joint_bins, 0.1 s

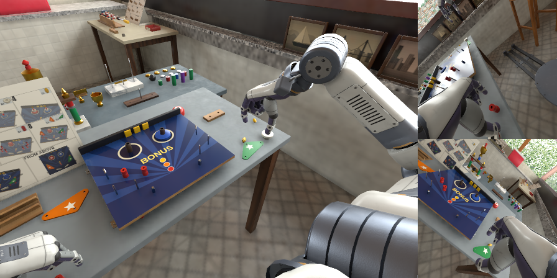R joints 146 110 -116 127 83 -87 14, 382 -440 1007, 0 0 -100, 100 10 0, 38, tips 15 11 125, 15 83 126, 6 43 74, -10 40 66, -22 39 60. L joints 44 44 -47 117 83 -77 -33, 428 101 840, 1 0 -100, -1 100 0, 47, tips 15 -5 124, 15 -89 125, 6 -44 74, -10 -40 66, -22 -39 59. Torso joints 615. Base. Head -39 40. Camera 115 -54 1336, 59 -49 -65, -64 -77 0

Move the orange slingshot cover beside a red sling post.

128 128 128 128 128 128 128 100 128 128 128 128 128 128 128 128 128 128 128 128 128 128 128 132 127 130 129 124 127 142 125 128 128 128 128 128 128 128 128 128 128 128 128 128 128 128 128 128 128 128 128 128
